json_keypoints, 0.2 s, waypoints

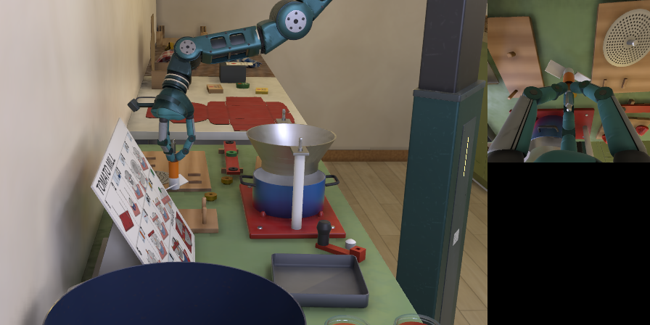R 414 397 881, -1 -1 -100, 8 -100 1, 6, tips 0 -11 152, 10 6 152, -10 6 153. Base. Camera -557 1666 1356, 50 -82 -30, -85 -53 2
{"arm": {"points": [415.2, 398.2, 1001.1, 412.7, 410.2, 881.0, 414.8, 384.0, 881.2], "thumb": [0.0, -11.0, 152.2], "index": [10.2, 5.9, 152.2], "middle": [-10.0, 5.8, 152.7]}, "base": [0.0, 0.0, 0.000]}

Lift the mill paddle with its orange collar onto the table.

{"arm": {"points": [415.5, 397.2, 974.0, 414.1, 407.5, 854.0, 415.6, 387.6, 854.0], "thumb": [0.0, 1.6, 145.4], "index": [-5.7, -3.1, 142.2], "middle": [7.0, -4.2, 141.7]}}
